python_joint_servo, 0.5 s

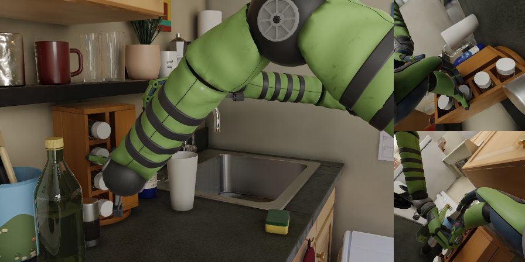R joints 37 65 78 80 -11 31 -76, 769 -44 267, 35 64 -68, 15 68 72, 69, tips 15 -1 145, 23 84 143, 6 84 144. L joints -16 53 -18 85 -60 -54 -58, 878 31 181, 97 -22 -2, 22 97 6, 50, tips 15 -8 146, 24 -73 144, 6 -74 144. Torso joints 494. Camera 283 655 388, 48 -86 -17, -87 -49 0
right.servo_j([0.648, 1.134, 1.358, 1.404, -0.199, 0.548, -1.325])
right.gripper.move(0.069)
right.move_thumb(0.015, -0.001, 0.145)
right.move_index(0.023, 0.084, 0.143)
right.move_middle(0.006, 0.084, 0.144)
left.servo_j([-0.275, 0.924, -0.315, 1.478, -1.046, -0.947, -1.012])
left.gripper.move(0.050)
left.move_thumb(0.015, -0.008, 0.146)
left.move_index(0.024, -0.073, 0.144)
left.move_middle(0.006, -0.074, 0.144)
torso.move(0.494)

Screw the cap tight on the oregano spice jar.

right.servo_j([0.649, 1.133, 1.359, 1.405, -0.199, 0.547, -1.325])
right.gripper.move(0.070)
right.move_thumb(0.015, -0.002, 0.144)
left.servo_j([-0.284, 0.866, -0.317, 1.589, -1.024, -0.972, -1.070])
left.gripper.move(0.060)
left.move_thumb(0.015, -0.004, 0.146)
left.move_index(0.023, -0.079, 0.144)
left.move_middle(0.006, -0.079, 0.144)
